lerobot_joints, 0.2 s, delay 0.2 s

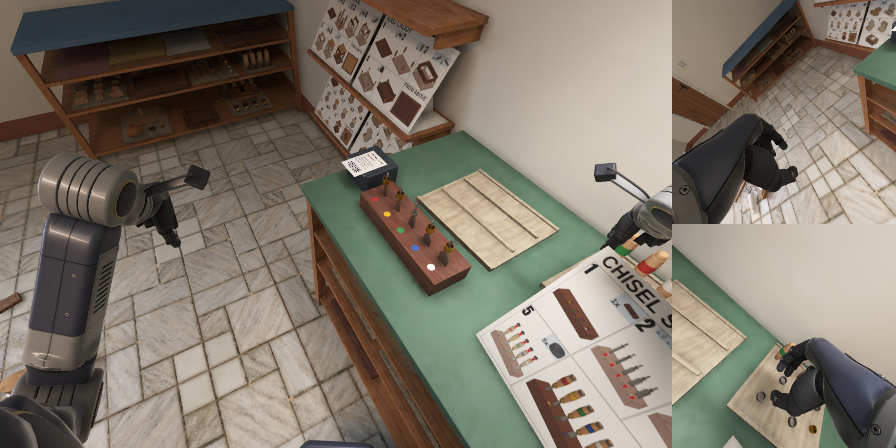R joints 74 100 -114 86 61 -51 81, 514 -520 189, 5 1 -100, 64 -77 3, 29, tips 15 25 124, 23 68 125, 6 69 125, -10 40 66, -21 39 59. L joints 53 42 -48 118 18 -110 33, 460 308 243, 0 0 -100, -91 -42 0, 17, tips 15 -25 125, 15 -69 126, 6 -43 74, -10 -41 66, -21 -39 59. Torso joints 611. Base. Camera 111 3 688, 65 3 -76, 4 -100 0
{"right_j1.pos": 73.7, "right_j2.pos": 99.8, "right_j3.pos": -113.5, "right_j4.pos": 85.6, "right_j5.pos": 61.3, "right_j6.pos": -50.8, "right_j7.pos": 80.7, "right_grip.pos": 30, "right_thumb_x.pos": 15.1, "right_thumb_y.pos": 24.9, "right_thumb_z.pos": 124.4, "right_index_x.pos": 23.5, "right_index_y.pos": 68.3, "right_index_z.pos": 125.2, "right_middle_x.pos": 6.0, "right_middle_y.pos": 68.7, "right_middle_z.pos": 125.1, "right_ring_x.pos": -9.8, "right_ring_y.pos": 40.2, "right_ring_z.pos": 65.8, "right_little_x.pos": -21.4, "right_little_y.pos": 38.8, "right_little_z.pos": 59.5, "left_j1.pos": 52.9, "left_j2.pos": 41.6, "left_j3.pos": -47.6, "left_j4.pos": 117.8, "left_j5.pos": 18.0, "left_j6.pos": -109.6, "left_j7.pos": 33.1, "left_grip.pos": 17, "left_thumb_x.pos": 15.3, "left_thumb_y.pos": -24.6, "left_thumb_z.pos": 124.7, "left_index_x.pos": 14.9, "left_index_y.pos": -69.4, "left_index_z.pos": 125.8, "left_middle_x.pos": 6.5, "left_middle_y.pos": -43.2, "left_middle_z.pos": 73.7, "left_ring_x.pos": -9.8, "left_ring_y.pos": -40.7, "left_ring_z.pos": 66.4, "left_little_x.pos": -21.5, "left_little_y.pos": -38.9, "left_little_z.pos": 59.3, "t1.pos": 610.9, "forward.pos": 0.0, "left.pos": 0.0, "turn_left.pos": 0.0}

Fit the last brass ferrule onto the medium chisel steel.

{"right_j1.pos": 72.8, "right_j2.pos": 97.1, "right_j3.pos": -114.7, "right_j4.pos": 77.0, "right_j5.pos": 62.0, "right_j6.pos": -61.3, "right_j7.pos": 93.2, "right_grip.pos": 30, "right_thumb_x.pos": 15.2, "right_thumb_y.pos": 24.8, "right_thumb_z.pos": 124.4, "right_index_x.pos": 23.5, "right_index_y.pos": 68.4, "right_index_z.pos": 125.2, "right_middle_x.pos": 6.0, "right_middle_y.pos": 68.7, "right_middle_z.pos": 125.1, "right_ring_x.pos": -9.8, "right_ring_y.pos": 40.4, "right_ring_z.pos": 65.5, "right_little_x.pos": -21.6, "right_little_y.pos": 39.0, "right_little_z.pos": 59.1, "left_j1.pos": 52.9, "left_j2.pos": 41.7, "left_j3.pos": -47.6, "left_j4.pos": 117.8, "left_j5.pos": 18.0, "left_j6.pos": -109.6, "left_j7.pos": 33.1, "left_grip.pos": 17, "left_thumb_x.pos": 15.3, "left_thumb_y.pos": -23.9, "left_thumb_z.pos": 124.2, "left_index_x.pos": 15.2, "left_index_y.pos": -69.8, "left_index_z.pos": 125.4, "left_middle_x.pos": 6.4, "left_middle_y.pos": -43.3, "left_middle_z.pos": 74.0, "left_ring_x.pos": -9.8, "left_ring_y.pos": -40.7, "left_ring_z.pos": 65.9, "left_little_x.pos": -21.2, "left_little_y.pos": -39.0, "left_little_z.pos": 59.2, "t1.pos": 610.5, "forward.pos": 0.1, "left.pos": 0.0, "turn_left.pos": 0.0}
